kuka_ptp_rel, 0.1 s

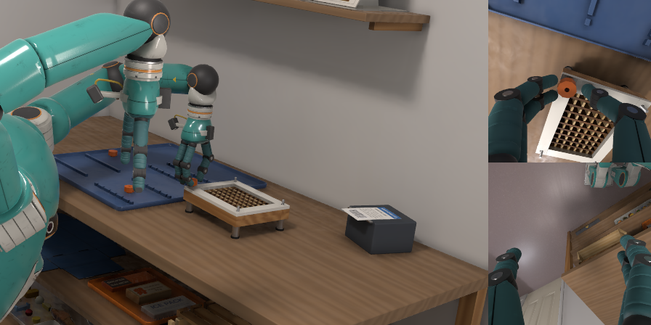R joints 67 143 2 108 -32 108 122, 292 -329 270, 0 0 -100, 0 100 0, 126, tips 0 -75 146, 12 74 147, -12 74 147. L joints 128 83 -72 109 -70 99 100, 482 244 86, 0 0 -100, 73 68 0, 31, tips 0 24 145, 12 -23 146, -12 -23 146. Torso joints 307. Base. Camera 177 -1576 637, 22 94 -26, 97 -20 11

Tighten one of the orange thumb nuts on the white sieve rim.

L: PTP_REL {A1 1.34, A2 0.33, A3 -1.78, A4 0.25, A5 0.31, A6 -0.75, A7 11.69}
L: GRIP(23.8)
L: SET_thumb({thumb_x 0.0, thumb_y -2.9, thumb_z 0.1})
L: SET_index({index_x 0.0, index_y 2.4, index_z 0.0})
L: SET_middle({middle_x 0.0, middle_y 2.4, middle_z 0.0})
